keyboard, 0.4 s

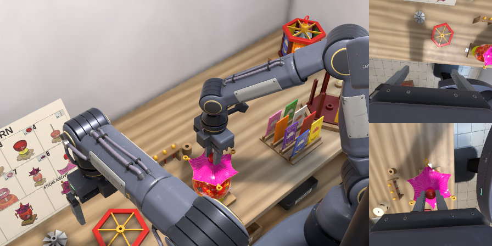R 68 959 795, 1 100 1, 60 0 -80, 25. L -178 819 553, 0 100 0, 77 0 64, 110. Base. Camera 1160, -1 72 69, 100 1 0

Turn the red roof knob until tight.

R> r1 s1 z15
